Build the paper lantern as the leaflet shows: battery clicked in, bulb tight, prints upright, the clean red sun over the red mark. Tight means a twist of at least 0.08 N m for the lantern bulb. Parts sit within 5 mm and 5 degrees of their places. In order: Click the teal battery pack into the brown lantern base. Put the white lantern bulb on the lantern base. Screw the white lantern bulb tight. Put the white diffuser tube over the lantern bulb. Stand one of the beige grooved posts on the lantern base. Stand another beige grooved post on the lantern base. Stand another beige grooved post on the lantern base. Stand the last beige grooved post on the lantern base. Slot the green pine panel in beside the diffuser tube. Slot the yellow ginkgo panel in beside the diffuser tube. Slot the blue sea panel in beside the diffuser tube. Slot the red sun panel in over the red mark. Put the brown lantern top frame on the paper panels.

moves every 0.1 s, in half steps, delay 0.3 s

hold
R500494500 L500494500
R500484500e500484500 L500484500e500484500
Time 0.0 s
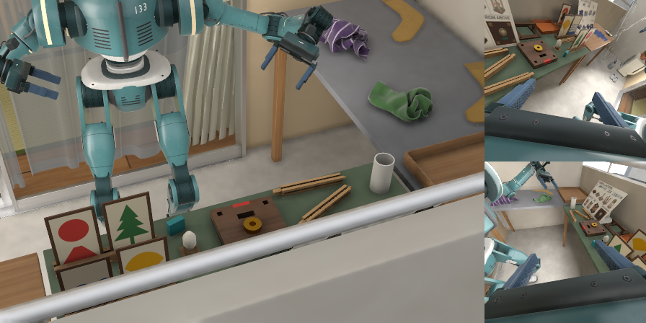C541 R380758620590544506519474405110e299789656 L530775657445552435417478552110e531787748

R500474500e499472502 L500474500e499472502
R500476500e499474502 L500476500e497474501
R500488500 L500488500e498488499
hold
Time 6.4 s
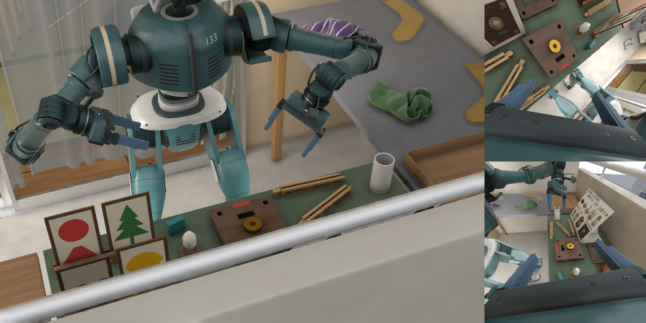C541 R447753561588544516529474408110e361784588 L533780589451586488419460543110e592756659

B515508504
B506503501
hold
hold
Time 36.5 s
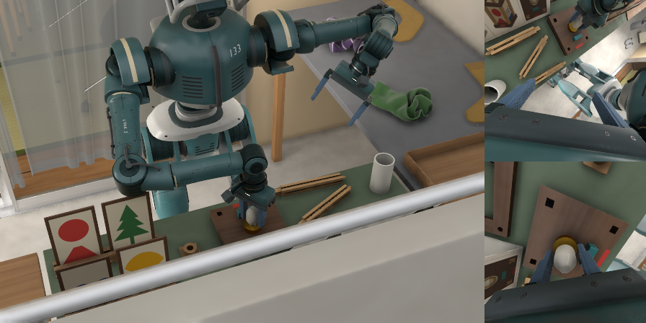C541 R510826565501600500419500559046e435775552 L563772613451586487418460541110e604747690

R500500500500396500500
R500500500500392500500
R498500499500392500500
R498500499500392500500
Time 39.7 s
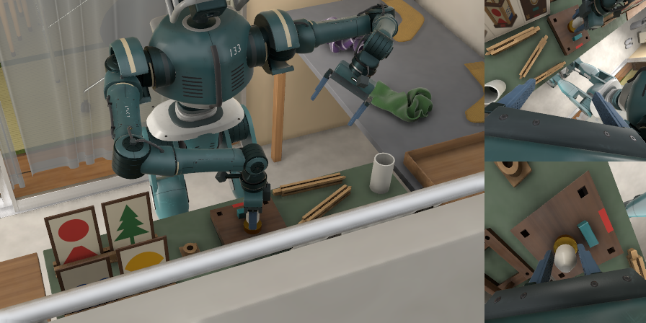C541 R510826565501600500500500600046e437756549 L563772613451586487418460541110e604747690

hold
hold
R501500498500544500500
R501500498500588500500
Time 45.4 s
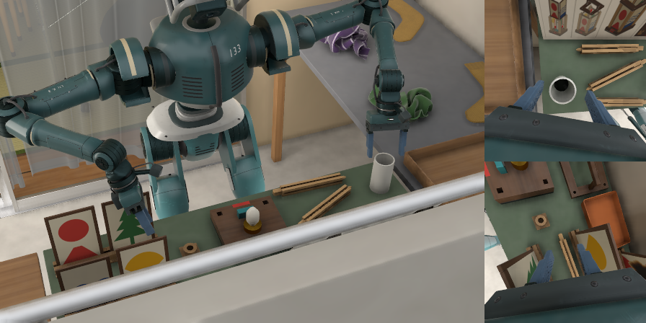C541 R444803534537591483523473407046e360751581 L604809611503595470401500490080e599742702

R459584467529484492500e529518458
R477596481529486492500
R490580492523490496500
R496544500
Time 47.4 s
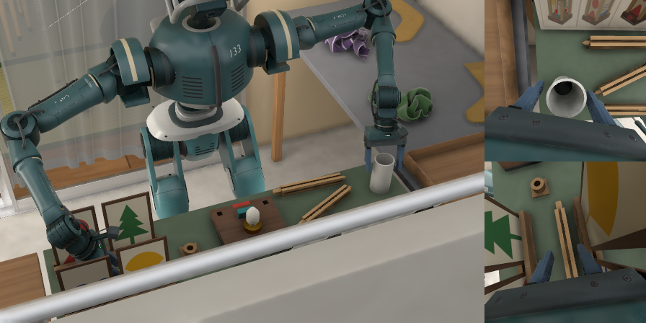C541 R428829522547586519537500407046e366758574 L605823612504595470401500489080e601744698

L500500500500500500460
L500500500500500500490
L500500500500500500490
L500500500500500500490
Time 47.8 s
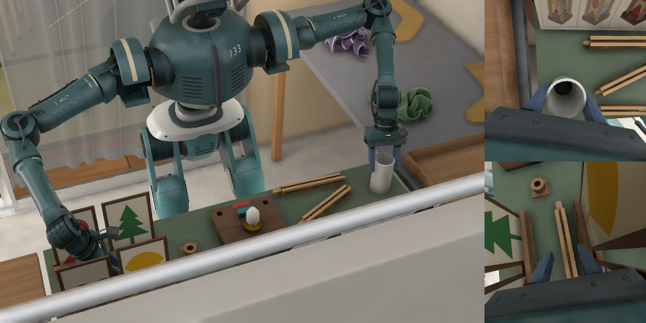C541 R428829522547586519537500407046e366758574 L605823612504595470401500489058e601744698

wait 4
L471470487503502503500
L440442473503504508500
L421440461503506508500
L410452455503508508500
L407460451502508505500
L408460450500508504500
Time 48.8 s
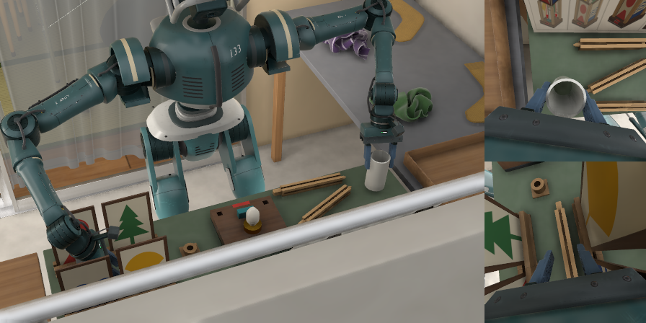C541 R428829522547586519537500407046e366758574 L599817609501596471401498490057e602745697

L408462450500510504500e518534415
L411464448501512503500e514526402
L409466448499512502500e505526393
L409468448499512502500e496526387
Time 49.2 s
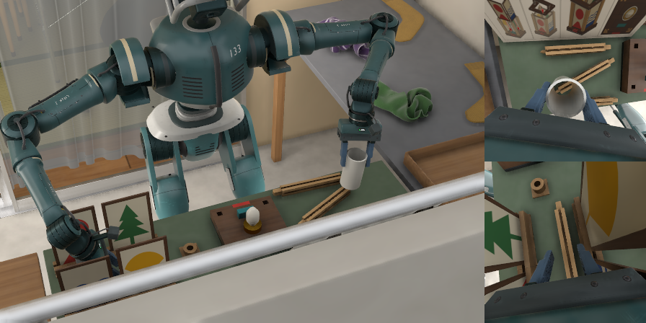C541 R428829522547586519537500407046e366758574 L579808598495596473400494496057e606753684

L409470448499512502500e486522381
L408470445498514499500e479512381
L407472447496516499500
L406474449496516499500
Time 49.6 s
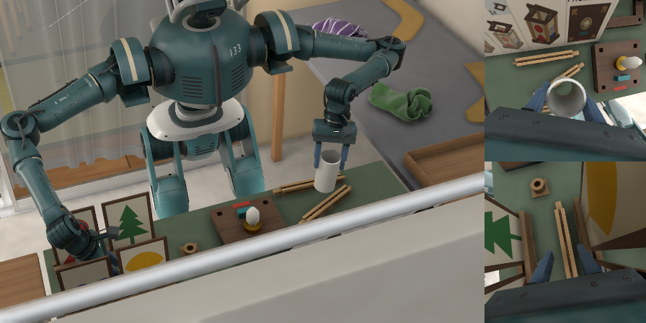C541 R428829522547586519537500407046e366758574 L559800587491596474400492504057e607759661

L405478453496518499500
L404482455497522497500
L401488456496526494500
L402496458496528494500
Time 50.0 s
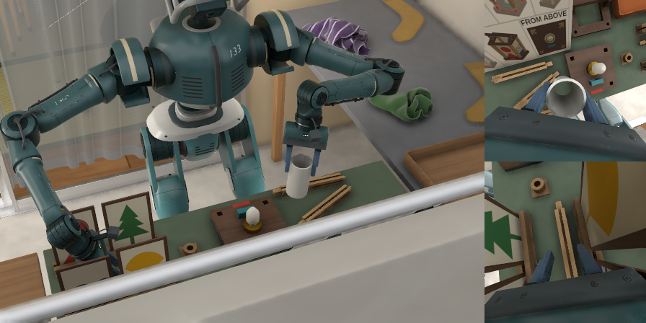C541 R428829522547586519537500407046e366758574 L538794575488596474402492516057e601761635

L422506470494526493500
L447514482495522496500
L476510491496512499500
L493504497498504499500
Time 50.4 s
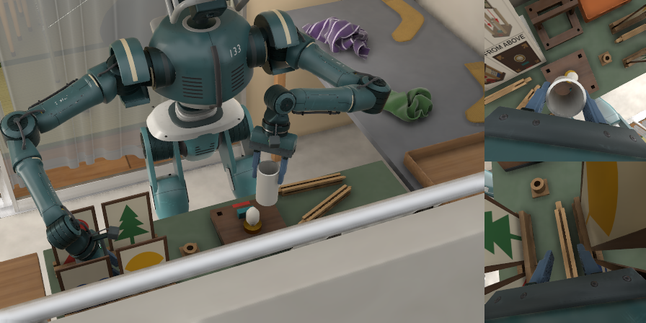C541 R428829522547586519537500407046e366758574 L516791565487596474406497534057e587759614

hold
hold
hold
L500522500
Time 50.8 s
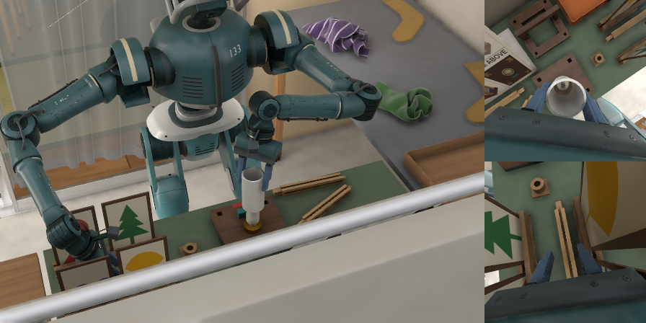C541 R428829522547586519537500407046e366758574 L509793563487595473410500543057e582760609

L500546500501500503500
L500558500
L501556498
L500552500
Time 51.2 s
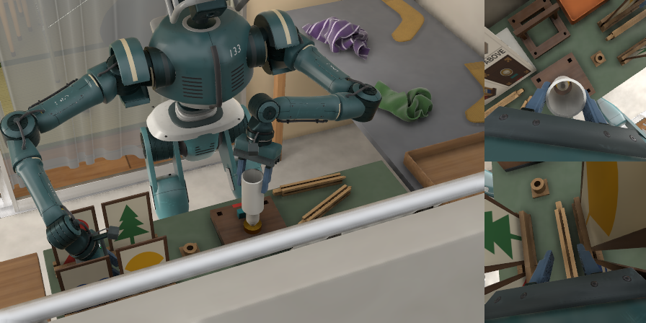C541 R428829522547586519537500407046e366758574 L508797563486595473410500544057e582761609

L502544501
L502534501
L500524500
L500520500
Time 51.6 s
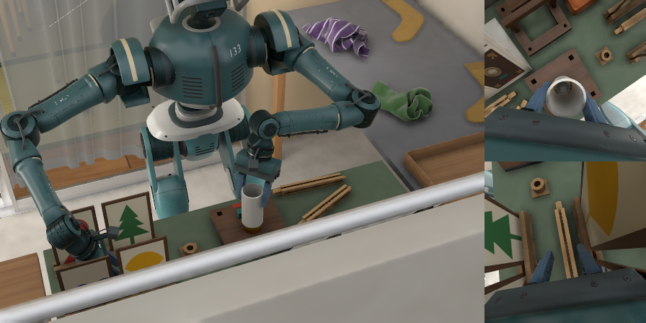C541 R428829522547586519537500407046e366758574 L509809563486595473410499543057e582768611

L500518500
L500512500
hold
hold
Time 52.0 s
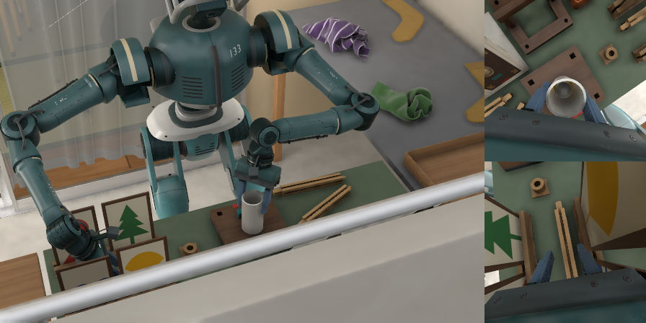C541 R428829522547586519537500407046e366758574 L509814563486595473410499543057e582771612

L500502500500500500519
hold
hold
hold
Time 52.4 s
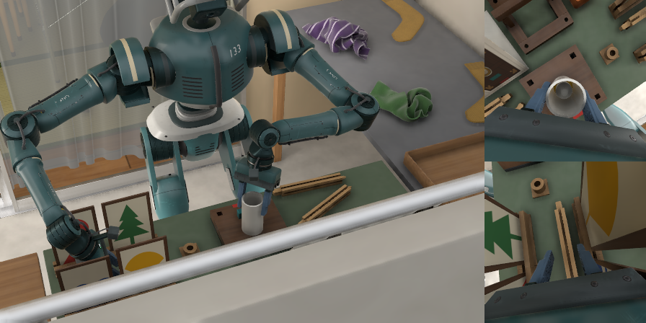C541 R428829522547586519537500407046e366758574 L509815562486595473410499543058e582771613

hold
hold
L500474500
L500432500
L517424513499504504500
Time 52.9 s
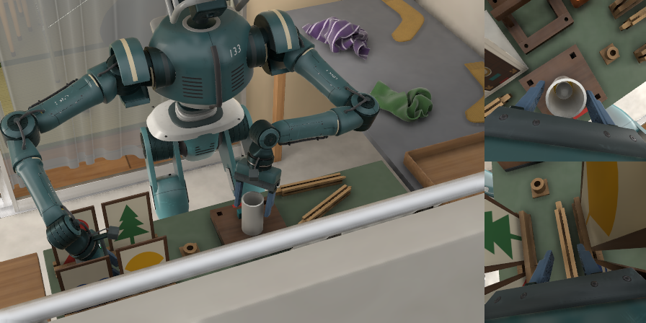C541 R428829522547586519537500407046e366758574 L509815562486595473410499543076e582772613

L548456538496512509500
L575488555493516512470
L584504560491516514500
L583512558491516513500e573496639
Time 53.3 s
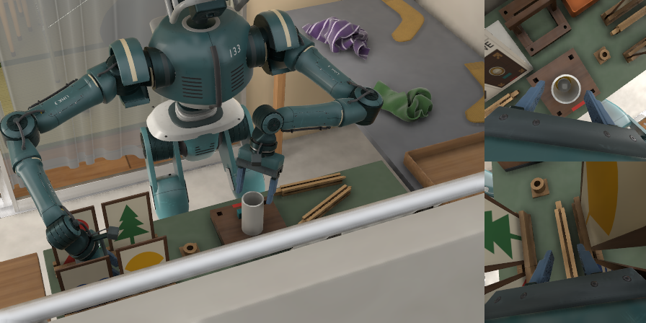C541 R428829522547586519537500407046e366758574 L511803564483595472411498546076e584767613

L582518553491516513500e560488650
L586520550488514515500e540484652
L585526548486512514500e524472649
L584532543486512514500
